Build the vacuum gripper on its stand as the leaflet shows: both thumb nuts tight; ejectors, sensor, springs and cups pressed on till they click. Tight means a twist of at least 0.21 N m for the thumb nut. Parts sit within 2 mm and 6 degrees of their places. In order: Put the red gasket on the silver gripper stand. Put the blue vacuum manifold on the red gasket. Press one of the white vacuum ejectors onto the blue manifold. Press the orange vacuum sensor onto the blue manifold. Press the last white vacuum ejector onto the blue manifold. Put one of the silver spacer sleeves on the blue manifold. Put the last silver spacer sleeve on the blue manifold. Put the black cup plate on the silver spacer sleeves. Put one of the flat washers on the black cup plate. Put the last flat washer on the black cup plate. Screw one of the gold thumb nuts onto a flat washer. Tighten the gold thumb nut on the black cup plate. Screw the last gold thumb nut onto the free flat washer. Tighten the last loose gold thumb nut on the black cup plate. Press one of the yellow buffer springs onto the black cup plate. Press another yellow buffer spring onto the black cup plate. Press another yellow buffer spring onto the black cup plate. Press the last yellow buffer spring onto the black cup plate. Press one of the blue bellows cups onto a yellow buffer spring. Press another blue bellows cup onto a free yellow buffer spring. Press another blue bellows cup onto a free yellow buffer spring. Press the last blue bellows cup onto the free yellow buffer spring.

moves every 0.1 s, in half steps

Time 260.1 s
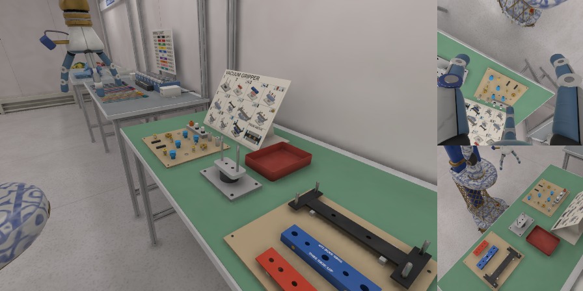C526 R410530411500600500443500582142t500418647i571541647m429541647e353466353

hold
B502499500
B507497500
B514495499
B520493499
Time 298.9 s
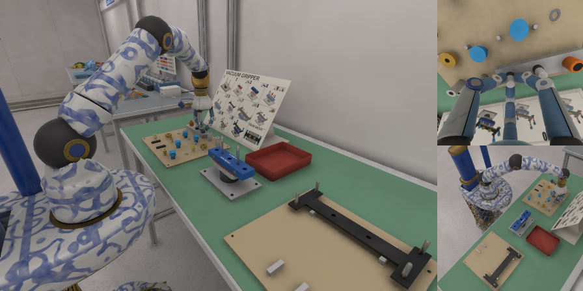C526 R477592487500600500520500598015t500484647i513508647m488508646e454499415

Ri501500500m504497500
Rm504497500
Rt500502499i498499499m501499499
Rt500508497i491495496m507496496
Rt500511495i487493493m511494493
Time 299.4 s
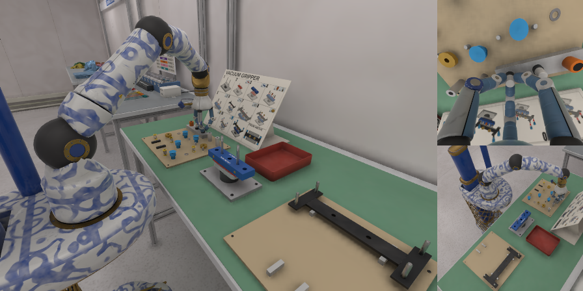C526 R477592487500600500520500598012t500485647i513507646m490506646e454499415

Rt500512494i485492492m514492491
Rt500514493i484490490m516491489
Rt500514492i483489489m517490488
Rm516490489
hold
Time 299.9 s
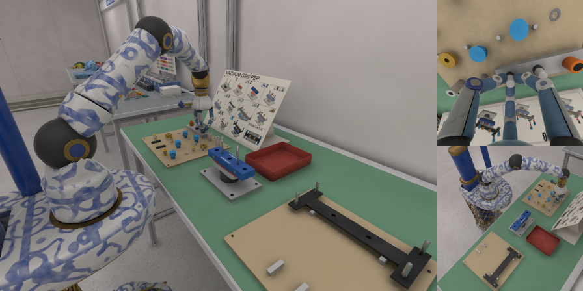C526 R477592487500600500520500598010t500486646i512508646m491505645e454499415

R500494500t500514493
R500486500
R501472498
R501454496
R505436483
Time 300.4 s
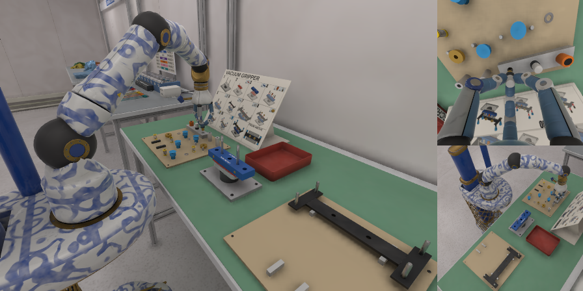C526 R477584486500600500519500598010t500486646i512507646m491505645e453496414

R508418461499504502500
R514420433499506502500t500515492i483487488m517490488
R521436406500506500500t500517491i480486486m520489486
R526456389500506500500t500519489i478485484m522488484
R528474379498506501500t500520488i477484482m523487483
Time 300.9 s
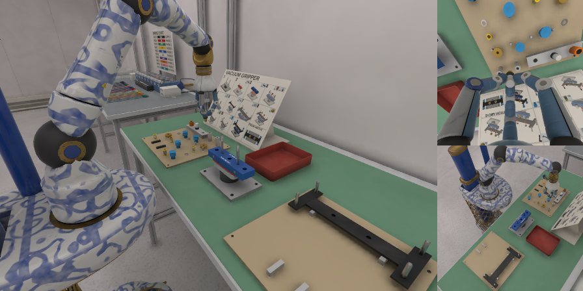C526 R483567464501600501524499597009t500486646i512507646m491505645e449481396

R529486377498506501500i477484483
R529494377498506501500t500520489m522487484
R529498375498506501500
R529500375
R527504385499504502500
